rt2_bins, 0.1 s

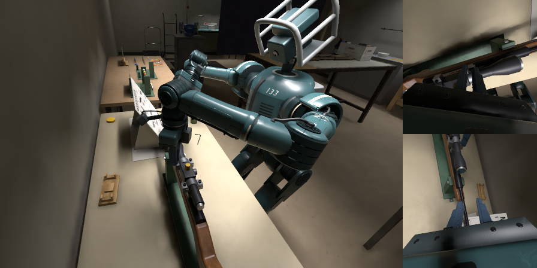R 448 -64 297, 51 51 -69, 81 -2 59, 30. L 522 182 236, 0 -1 -100, -54 -84 1, 12. Base. Camera 622 625 629, -31 -77 -55, -94 33 7

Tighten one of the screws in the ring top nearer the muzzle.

0 128 128 128 128 128 128 185 129 129 128 128 128 170 205 128 128 128
